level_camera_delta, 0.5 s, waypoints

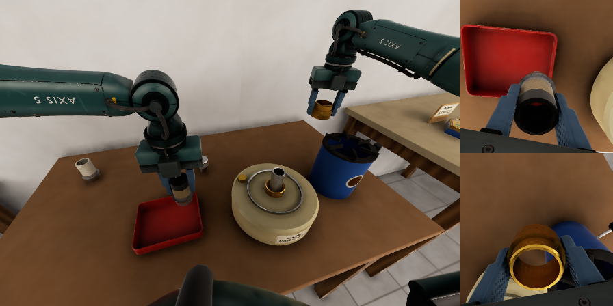R 282 235 496, 0 100 0, 99 0 -15, 57. L -110 305 255, 0 100 0, 99 0 15, 38. Base. Head -9 39. Camera 440, 0 63 78, 100 0 0

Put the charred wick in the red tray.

R500500500500500500490 L449570492499500500463 B500500500
